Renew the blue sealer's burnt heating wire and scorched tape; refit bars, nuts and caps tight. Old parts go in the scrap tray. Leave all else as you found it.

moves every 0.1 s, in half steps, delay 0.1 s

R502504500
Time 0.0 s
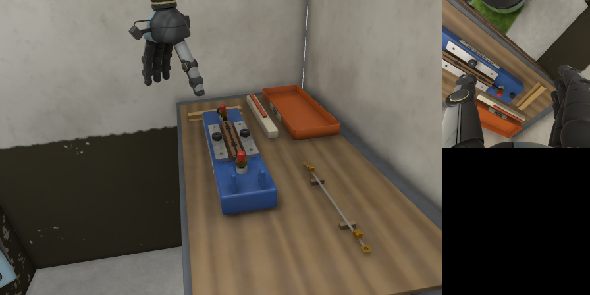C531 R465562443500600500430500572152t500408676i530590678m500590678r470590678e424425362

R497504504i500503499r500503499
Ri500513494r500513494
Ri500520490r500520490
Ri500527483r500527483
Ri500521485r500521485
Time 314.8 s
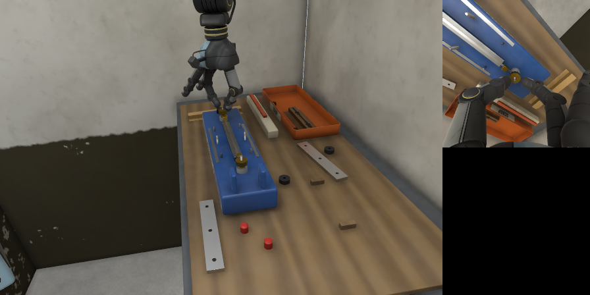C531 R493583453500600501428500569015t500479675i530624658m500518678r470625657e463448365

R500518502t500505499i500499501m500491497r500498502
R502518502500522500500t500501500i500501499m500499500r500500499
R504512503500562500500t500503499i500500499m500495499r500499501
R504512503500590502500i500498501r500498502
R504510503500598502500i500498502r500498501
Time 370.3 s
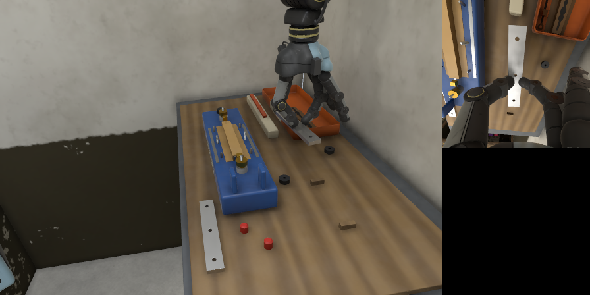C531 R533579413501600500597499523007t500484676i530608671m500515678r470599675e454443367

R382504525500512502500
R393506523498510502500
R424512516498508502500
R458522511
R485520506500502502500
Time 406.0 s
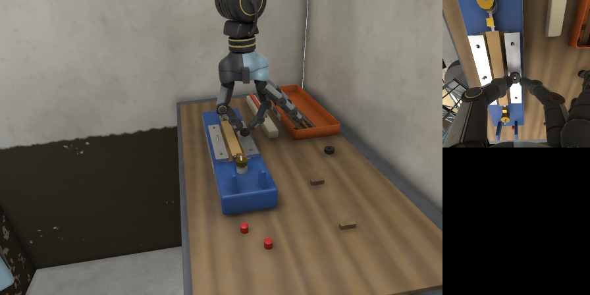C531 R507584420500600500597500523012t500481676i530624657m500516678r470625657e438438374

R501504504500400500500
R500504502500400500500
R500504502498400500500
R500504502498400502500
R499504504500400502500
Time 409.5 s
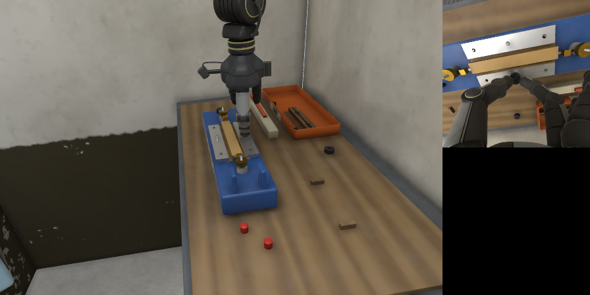C531 R507585421500600500527500596012t500482676i530624657m500517679r470625657e446438367

R502512502500602500500t500497501
R502512500502604500500m500498499
R502512500500604498500
R502512500500604498500
R502512502500604500500
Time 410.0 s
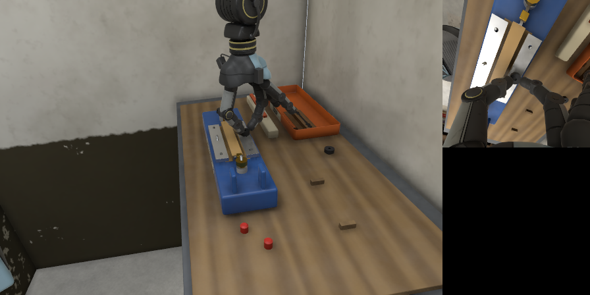C531 R508585420500600500593500536012t500482676i530624657m500517678r470625657e438439376

R502512500500604500500
R502512502500604498500
R500512502500604498500
R500512500500604498500
R502512502500604500500e456510535
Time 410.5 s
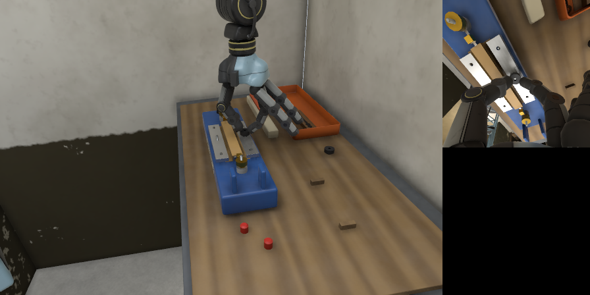C531 R507586420500600500584500446012t500481676i530624657m500516678r470625657e430442384

R502512502500602500500
R502512502498600500500t500498502m500499500
R502512502498600498500
R502512502498600498500
R502512502498600500500
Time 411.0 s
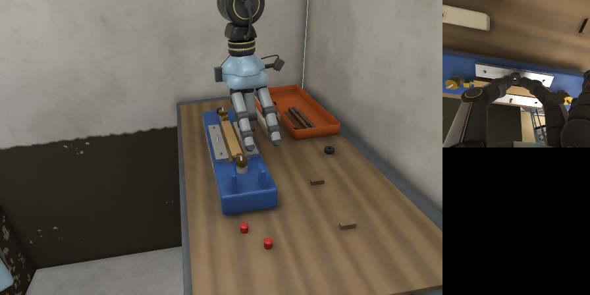C531 R507586420500600500508500400012t500481676i530624657m500516678r470625657e421447394

R502512502500600500500
R502512502500600500500
R502512500498598500500
R502506502498570500500t500498501
R502496502498532500500
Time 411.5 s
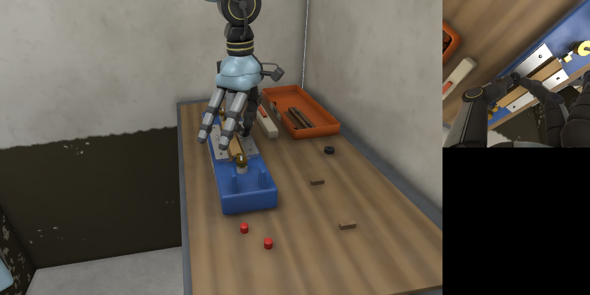C531 R506586420500600500429500430012t500481676i530624657m500516678r470625657e414454403

R502494500
R504498501m500501500
Rt500501499
hold
hold
R502504502500472500500e498482486
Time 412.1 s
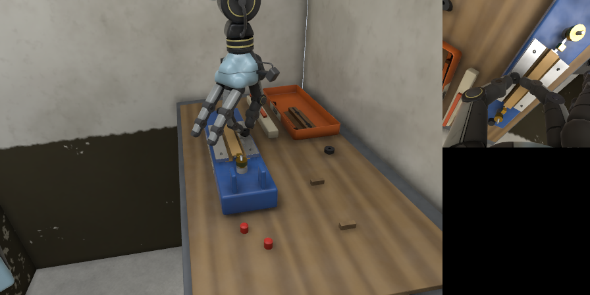C531 R507584420500600500424500435012t500481676i530624657m500517678r470625657e413454403

R504504503500434500500
R504502501500410500500
R504502501500404502500
R504502503500404500500
R504504503500404500500
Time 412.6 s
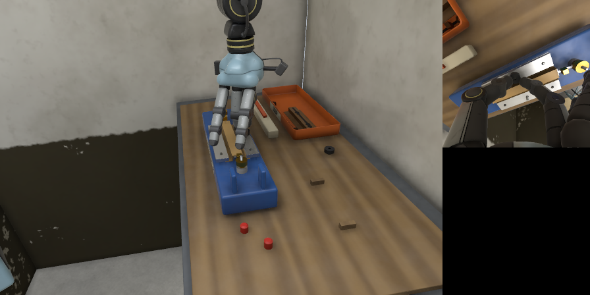C531 R507584420500600500481500402012t500481676i530624657m500517678r470625657e420447395

R502504500500404500500
R504504503498402500500e519472461
R504502503498402500500
R501502504500400502500
R504502503500400502500
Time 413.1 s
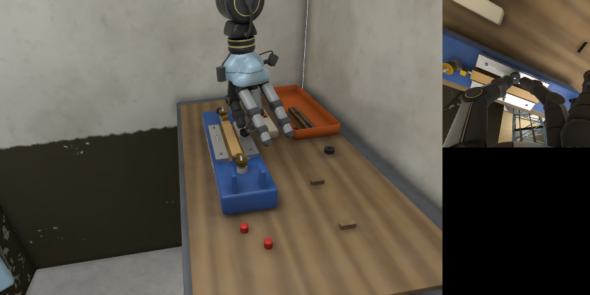C531 R507584420500600499566499425012t500481676i530624657m500517678r470625657e428442386

R504504503500400500500
R501504504500400500500
R502502502500400500500
R504504503500400500500
R501504504500400502500
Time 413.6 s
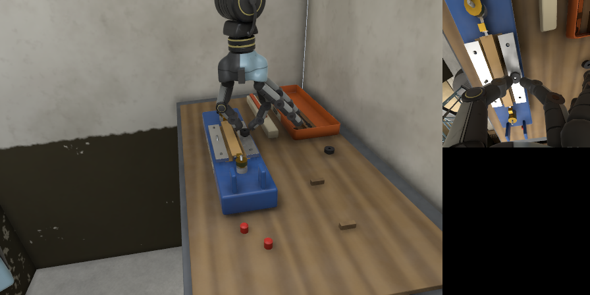C531 R508584420501600500600499508012t500481676i530624657m500517678r470625657e437439376

R499504504500400502500e518484462
R499504504500400500500
R499504504500400500500
R500502502500400500500
R502502502500400500500
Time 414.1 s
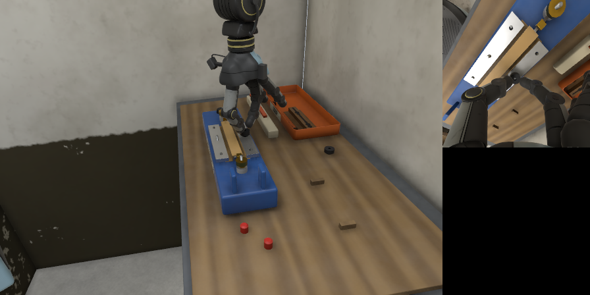C531 R507584421500600500553500585012t500481676i530624657m500517678r470625657e444438368

R500504502500400500500
R500504502500400502500
R500504502500400502500
R500504502500400500500
R498504502500400500500
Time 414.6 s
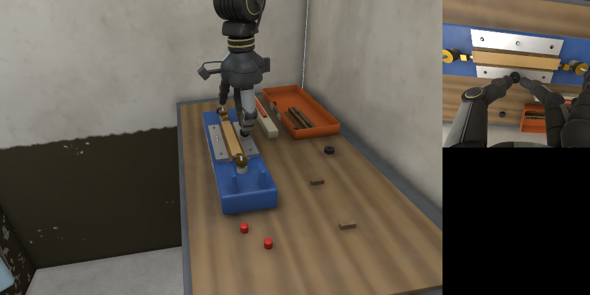C531 R507584421500600500463500593012t500481676i530624657m500517678r470625657e452438359

R500504500500400500500
R500504500500400500500
R500504500500400500500e516494464
R500504500500400500500
R502504498500400500500
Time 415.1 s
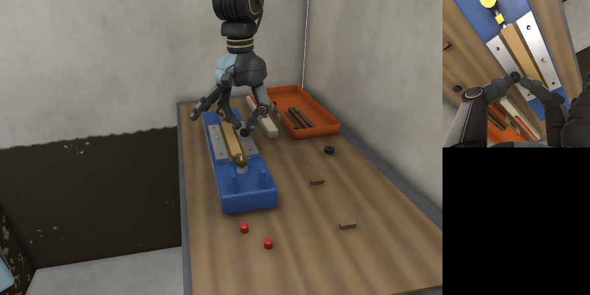C531 R506584421500600500403500525012t500481676i530624657m500517678r470625657e460439351

R502504498500400500500
R502502500500400500500
R502504500500402500500
R502512500500434500500
R502520500
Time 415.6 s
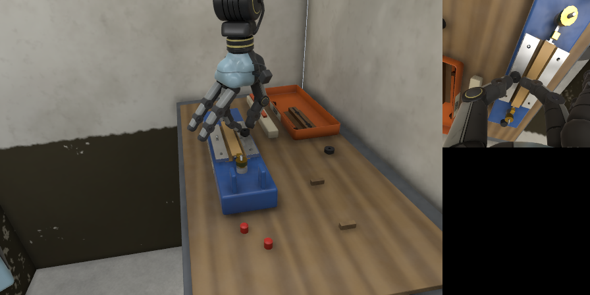C531 R507584420500600500420500440012t500481676i530624657m500517678r470625657e468442343

R499518504500530500500
R499512504500574502500
R499512504500598502500
R500512502498604502500
R500510502498604502500m500499500
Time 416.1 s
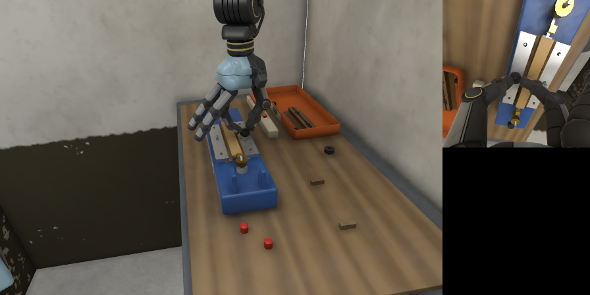C531 R507586421500600501402500483012t500482675i530624657m500517678r470625657e463440349

R500512502500604502500
R500512502500604502500
R500510500500604502500t500499501
R502512502498604502500
R502512502500604502500e458488534
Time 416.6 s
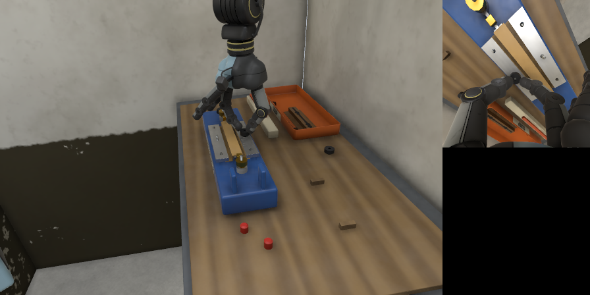C531 R507586421500600501428500569012t500482675i530624657m500517678r470625657e455439358

R500512502500604502500
R500512502500604502500
R502512502500604500500
R502512502500602500500
R500510502502602500500
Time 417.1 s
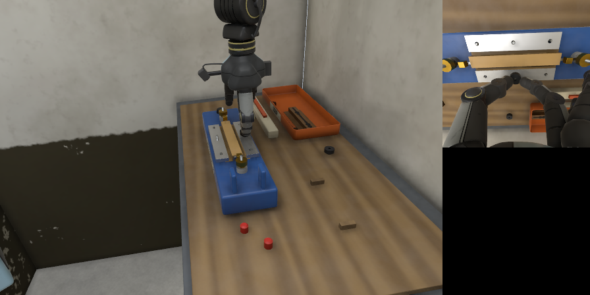C531 R507586421501600500513500599012t500482675i530624657m500517678r470625657e446438367

R502512502502604500500
R502512502500604500500t500498502
R502512502500604500500
R502512502502604500500
R502512502502604500500
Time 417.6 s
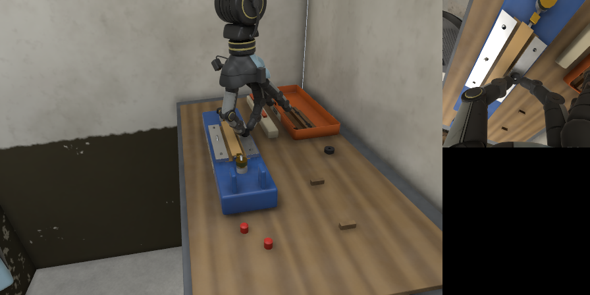C531 R508586420500600500587500549012t500482676i530624657m500517678r470625657e439439375

R502512502500604500500
R502512502500604498500t500498501
R502512502500602498500
R502512502500602498500e454508533
R502512502500604498500
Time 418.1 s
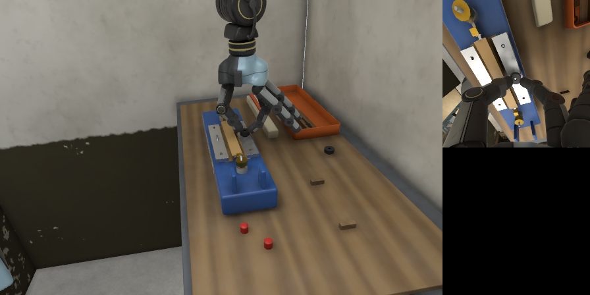C531 R507586420500600500591500459012t500482676i530624657m500517678r470625657e431442385

R502512502500604498500t500498501m500499499
R502512502500602500500
R502510502500602500500
R502510502498600500500
R502512502498600498500
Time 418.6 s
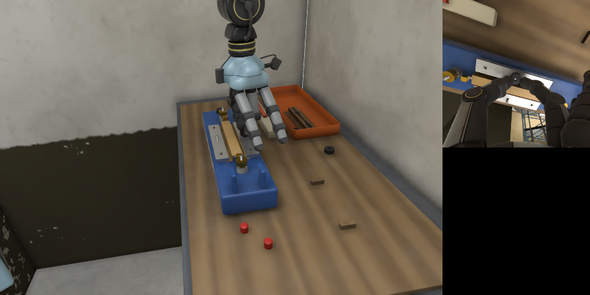C531 R507586420499600501522501402012t500481676i530624657m500517678r470625657e422447394

R502512502498600498500m500499500
R502510500498600500500e455524537
R502512502500600500500m500499501
R502510502500594500500t500498501
R502502500498562500500
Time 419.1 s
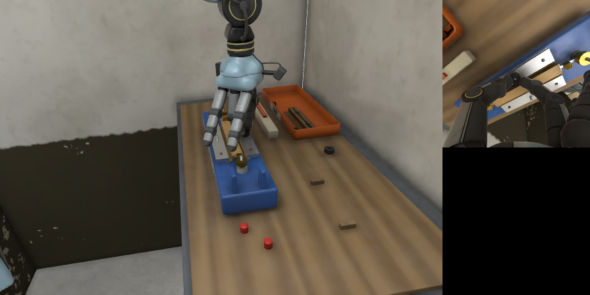C531 R506586420500600501438501422012t500481676i530624657m500516678r470625657e414454403

R504494501498526500500
R504494503
Rm500501500
R502502502t500501500
Rt500502499
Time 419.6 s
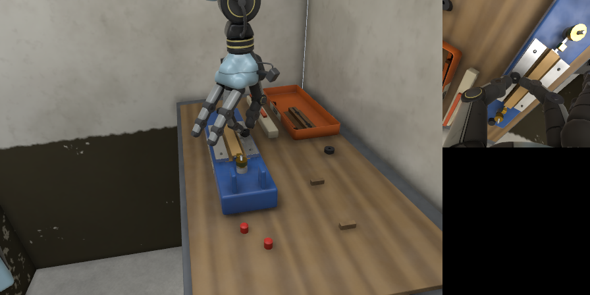C531 R507585420500600500424500435013t500480677i530624657m500516678r470625657e412455404

hold
R502504502
hold
R501504504
hold
hold
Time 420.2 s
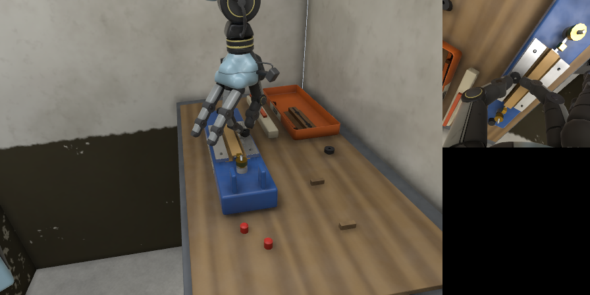C531 R507585420500600500424500435012t500481676i530624657m500517679r470625657e412455404

hold
R502504500500462500500
R502504498500424500500
R504502499500408502500
R504502501500406500500
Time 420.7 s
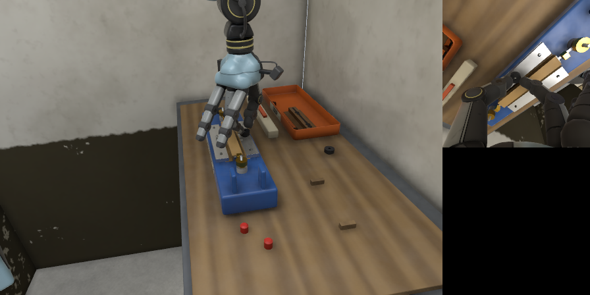C531 R507585420500600500451500413012t500481676i530624657m500517679r470625657e416451399

R503504505500404500500e519464461
R502502502498404500500
R504502503498404500500
R504504503500402500500
R504504503500400500500
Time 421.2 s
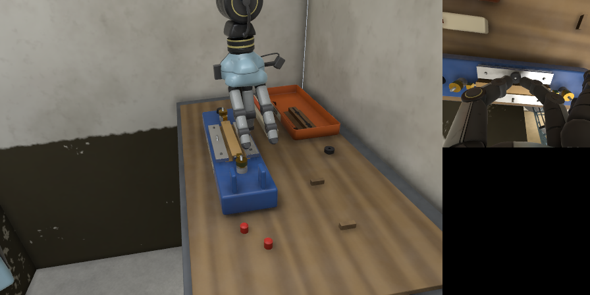C531 R507585420500600499537499407012t500481676i530624657m500517679r470625657e424445391

R502504502500400502500
R501502504500400502500
R504502503500400500500
R504502503500400500500
R501504504500400500500
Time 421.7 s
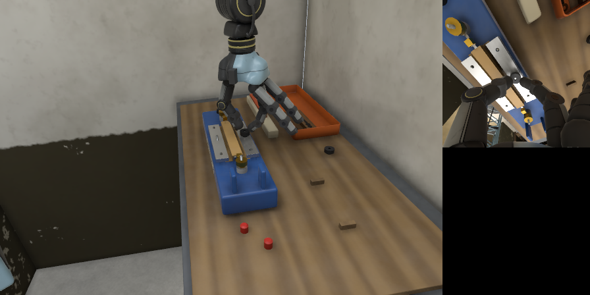C531 R508585420501600500597499475012t500481676i530624657m500517679r470625657e433440381

R501504504500400500500
R500504502500400502500e518482462
R502502502500400502500
R501504504500400500500
R501504504500400500500
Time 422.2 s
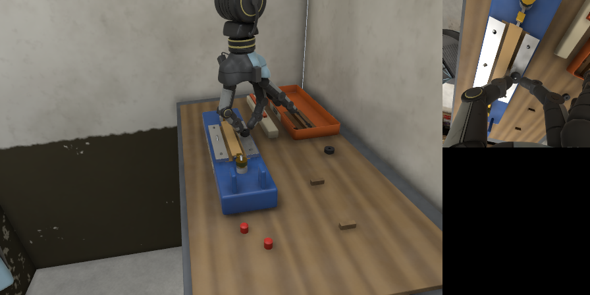C531 R507585421500600500578500563012t500481676i530624657m500517679r470625657e441438372

R500504502500400500500
R500504502500400500500
R500502502500400500500
R498502502500402500500
R498504502500402500500
